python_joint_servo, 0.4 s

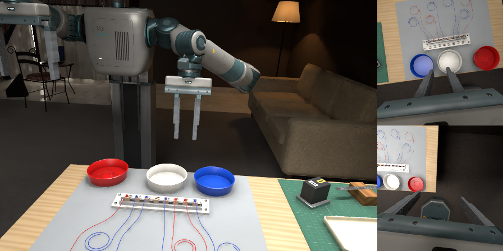R joints 107 5 -93 61 -75 97 -124, 696 13 311, 0 0 -100, 0 -100 0, 128. L joints 53 56 -38 108 65 -103 41, 617 416 145, 25 2 -97, 9 -100 0, 41. Torso joints 687. Camera 1320 515 452, -92 -12 -36, -15 99 4
right.servo_j([1.860, 0.095, -1.620, 1.069, -1.308, 1.691, -2.157])
right.gripper.move(0.128)
left.servo_j([0.920, 0.976, -0.659, 1.881, 1.141, -1.803, 0.720])
left.gripper.move(0.041)
torso.move(0.687)

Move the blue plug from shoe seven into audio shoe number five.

right.servo_j([1.861, 0.096, -1.619, 1.071, -1.308, 1.691, -2.156])
left.servo_j([1.049, 0.719, -0.770, 1.572, 0.981, -1.774, 0.646])
left.gripper.move(0.014)
